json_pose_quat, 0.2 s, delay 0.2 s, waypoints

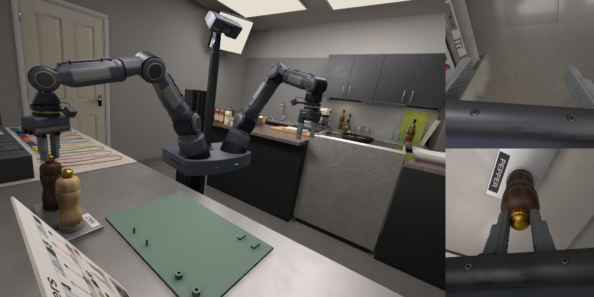R 160 -742 1048, 0 -1 -100, 63 -78 0, 24. L 483 167 1139, 0 0 -100, 0 100 0, 110. Base. Camera 968 -784 1291, -71 66 -25, 65 75 11
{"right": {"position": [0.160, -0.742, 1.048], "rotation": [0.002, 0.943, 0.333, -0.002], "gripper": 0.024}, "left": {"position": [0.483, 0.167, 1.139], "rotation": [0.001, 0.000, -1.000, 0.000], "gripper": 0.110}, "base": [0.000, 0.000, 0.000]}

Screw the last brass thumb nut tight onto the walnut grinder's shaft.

{"right": {"position": [0.160, -0.742, 1.044], "rotation": [0.001, 0.993, -0.120, -0.003], "gripper": 0.015}}
